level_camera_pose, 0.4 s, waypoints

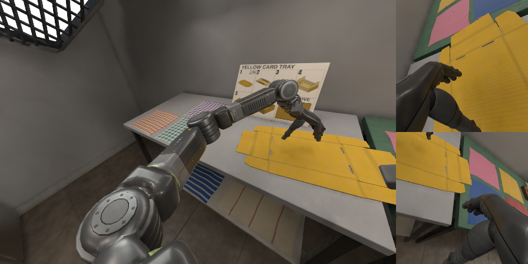R 322 322 68, 0 100 0, 82 0 58, 96, tips 15 -12 123, 21 106 124, 4 106 125, -13 107 122, -28 104 102. L 367 383 422, -1 100 0, -98 -1 21, 96, tips 15 12 123, 21 -106 124, 4 -106 125, -13 -107 122, -28 -104 102. Base. Head 55 30. Camera 1280, -8 58 81, 99 14 0
R581580267500600500582500558096t500500500i500500500m500500500r500500500l500500500 L592596355499600500402499521096t500500500i500500500m500500500r500500500l500500500 B500500500 E500500

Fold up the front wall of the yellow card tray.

R580580267500600500582500558096 L592601356500600500402500521096
